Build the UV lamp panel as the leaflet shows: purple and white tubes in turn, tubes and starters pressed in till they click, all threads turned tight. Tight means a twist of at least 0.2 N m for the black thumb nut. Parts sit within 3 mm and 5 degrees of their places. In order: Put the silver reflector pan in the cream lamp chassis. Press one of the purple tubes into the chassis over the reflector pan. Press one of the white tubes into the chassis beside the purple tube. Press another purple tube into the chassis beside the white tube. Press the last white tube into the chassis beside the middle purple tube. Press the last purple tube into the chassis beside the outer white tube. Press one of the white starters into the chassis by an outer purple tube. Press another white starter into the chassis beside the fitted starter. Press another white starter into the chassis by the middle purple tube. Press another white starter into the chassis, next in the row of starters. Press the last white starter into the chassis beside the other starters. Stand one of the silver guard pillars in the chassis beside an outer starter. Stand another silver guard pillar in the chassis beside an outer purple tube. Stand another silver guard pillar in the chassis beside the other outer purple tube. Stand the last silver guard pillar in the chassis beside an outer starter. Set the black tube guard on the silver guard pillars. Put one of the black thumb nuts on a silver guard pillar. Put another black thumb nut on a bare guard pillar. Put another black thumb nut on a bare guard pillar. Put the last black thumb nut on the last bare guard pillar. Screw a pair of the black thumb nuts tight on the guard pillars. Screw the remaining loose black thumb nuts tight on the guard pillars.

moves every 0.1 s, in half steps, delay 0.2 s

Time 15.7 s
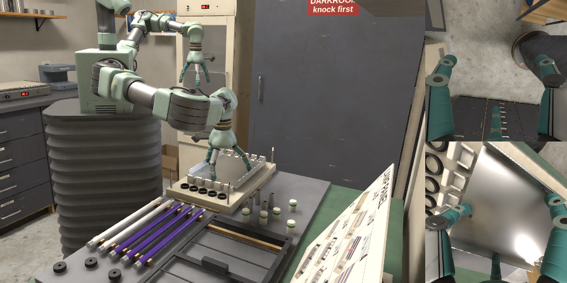C518 R509612516502600502550497587142t500444647i581546640m418547640e484546450 L479557674500600500517500402142t500582647i571459647m429459647e412486694

R498506501
R498504499
R498500501
hold
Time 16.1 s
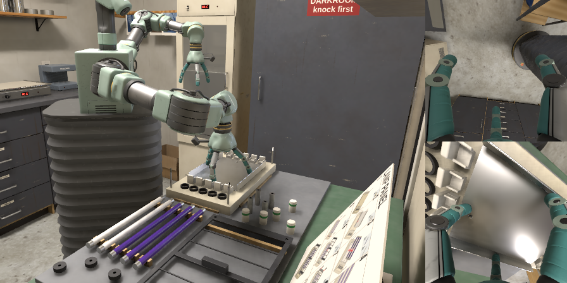C518 R509614516502600502550497587142t500444647i581545640m418547640e484547450 L479557674500600500517500402142t500582647i571459647m429459647e412486694

hold
Rt500489500i487494506m512493506
R498494499t500497500i478488507m523488507
hold
R498494499t500502499i483492503m517491503
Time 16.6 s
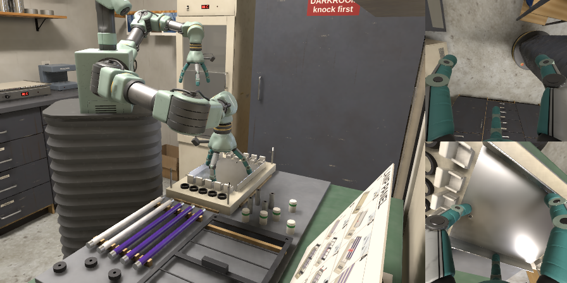C518 R509614517502600502549497587142t500439647i578544642m421544641e484547450 L479557674500600500517500402142t500582647i571459647m429459647e412486694

R498484499i488494501m512493501
R498470501i490495500m511494500
R498448499t500501500i490494500m511494500e504466501
R498434501t500503500i490494500m510494500e507458504
